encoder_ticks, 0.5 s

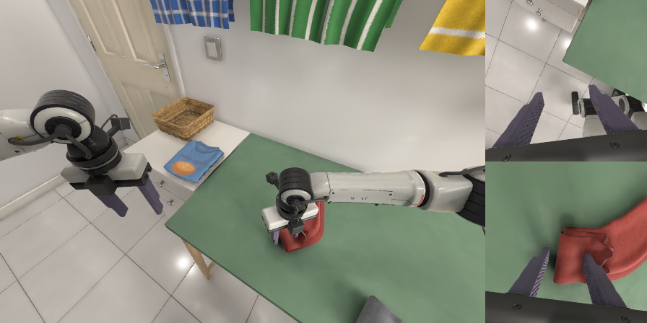R joints 72 33 -97 112 -113 86 65, 376 -130 797, 3 -10 -100, 28 -96 10, 56. L joints 84 62 -80 122 -90 95 65, 379 253 948, 0 0 -100, 7 -100 1, 76. Torso joints 370. Base. Head 0 45. Camera 151 0 1342, 71 0 -71, 0 -100 0
2869,2425,948,3322,767,3025,2791,56,2998,2748,1138,3441,1020,3128,2784,76,370,0,0,2048,2047,2559

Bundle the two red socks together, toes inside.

2866,2430,945,3320,761,3022,2791,42,2998,2748,1138,3440,1020,3129,2783,76,370,0,0,2048,2046,2557
